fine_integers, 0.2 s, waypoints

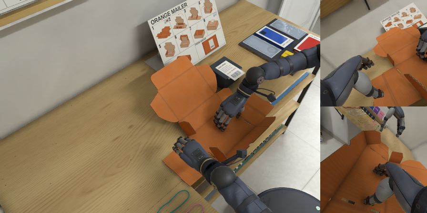R 484 -57 866, 2 1 -100, 41 91 2, 84, tips 13 -4 124, 21 96 125, 4 95 125, -13 97 121, -28 98 106. L 556 204 953, 27 -34 -90, -85 36 -39, 84, tips 15 3 124, 21 -97 126, 4 -96 125, -12 -97 122, -28 -97 106. Base. Camera 406 742 1855, 29 -58 -76, -89 -45 0
48416,-5707,86623,6483,30610,202,8409,1275,-358,12403,2100,9557,12537,429,9543,12472,-1253,9697,12149,-2775,9768,10576,55590,20390,95298,-16140,25496,-6879,8400,1502,251,12431,2061,-9652,12559,386,-9646,12519,-1236,-9687,12178,-2768,-9733,10597,0,0,0

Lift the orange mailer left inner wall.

48205,-5971,85685,6497,30656,375,8216,1459,-144,12404,2095,9551,12540,418,9627,12493,-1255,9682,12150,-2731,9773,10577,54130,20972,93821,-16174,24179,-8789,8371,1514,254,12429,2056,-9649,12561,386,-9658,12520,-1240,-9649,12182,-2766,-9748,10626,-13,3,-2
